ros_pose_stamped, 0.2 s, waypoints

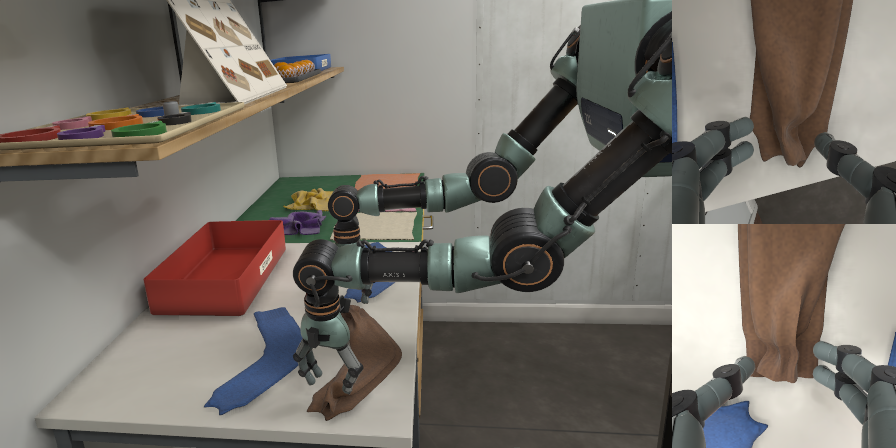R 591 -173 48, -1 7 -100, 83 56 3, 50, tips 0 -34 146, 12 33 147, -12 33 147. L 588 134 49, 2 -11 -99, -92 38 -6, 52, tips 0 35 145, 12 -34 147, -12 -34 146. Base. Camera 401 954 630, 17 -93 -32, -98 -16 -7
right_pose: {position: {x: 0.5911, y: -0.1733, z: 0.0483}, orientation: {x: -0.471, y: -0.882, z: -0.027, w: 0.019}}
right_gripper: {position: 0.0500}
right_thumb: {thumb_x: 0.0000, thumb_y: -0.0340, thumb_z: 0.1456}
right_index: {index_x: 0.0115, index_y: 0.0330, index_z: 0.1465}
right_middle: {middle_x: -0.0115, middle_y: 0.0331, middle_z: 0.1468}
left_pose: {position: {x: 0.5883, y: 0.1341, z: 0.0489}, orientation: {x: 0.552, y: -0.832, z: 0.052, w: 0.025}}
left_gripper: {position: 0.0522}
left_thumb: {thumb_x: 0.0000, thumb_y: 0.0352, thumb_z: 0.1452}
left_index: {index_x: 0.0115, index_y: -0.0340, index_z: 0.1466}
left_middle: {middle_x: -0.0115, middle_y: -0.0341, middle_z: 0.1464}
base: {forward: 0.0000, left: 0.0000, turn_left: 0.000}

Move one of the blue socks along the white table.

right_pose: {position: {x: 0.5912, y: -0.1735, z: 0.0571}, orientation: {x: -0.408, y: -0.912, z: -0.031, w: 0.027}}
right_gripper: {position: 0.0497}
right_index: {index_x: 0.0115, index_y: 0.0329, index_z: 0.1466}
right_middle: {middle_x: -0.0115, middle_y: 0.0328, middle_z: 0.1468}
left_pose: {position: {x: 0.5882, y: 0.1354, z: 0.0567}, orientation: {x: 0.608, y: -0.791, z: 0.066, w: 0.025}}
left_gripper: {position: 0.0530}
left_thumb: {thumb_x: 0.0000, thumb_y: 0.0360, thumb_z: 0.1450}
left_index: {index_x: 0.0115, index_y: -0.0342, index_z: 0.1465}
left_middle: {middle_x: -0.0115, middle_y: -0.0347, middle_z: 0.1465}
base: {forward: 0.0001, left: -0.0002, turn_left: 0.000}
